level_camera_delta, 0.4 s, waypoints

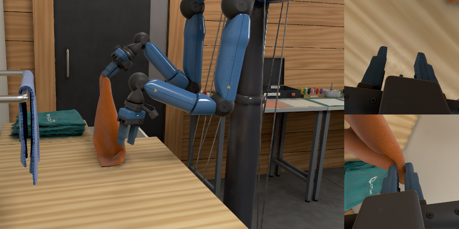R -282 245 1739, -67 69 -29, -34 -63 -70, 13. L -152 440 1392, -19 98 -4, 60 15 79, 45. Base. Camera 1384, 1 23 97, 100 -4 0

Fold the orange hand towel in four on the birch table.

R492527546496504493494 L484504522500508493500 B500500500
